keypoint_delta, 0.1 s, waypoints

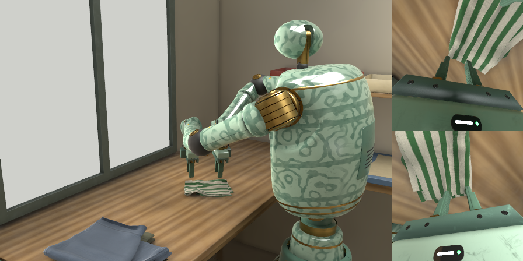R 94 618 1691, -4 99 15, -20 -16 97, 37. L -28 614 1685, -3 98 18, 20 18 -96, 36. Base. Camera 685, 0 25 97, 100 1 0

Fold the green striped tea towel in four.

R513493494505498485502505486 L474460435502502493500501501 B500500500
